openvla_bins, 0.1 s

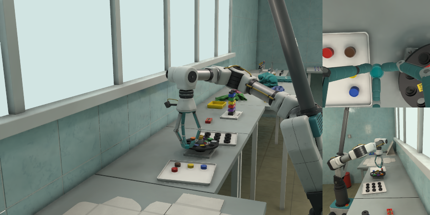R 106 157 1461, 2 98 21, 74 -15 65, 19, tips 0 -15 199, 14 9 199, -14 9 199. Base. Camera 1361, -2 -98 -21

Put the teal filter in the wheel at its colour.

130 122 145 128 116 125 7 128 128 128 128 128 128 128 128 128 128 128 128
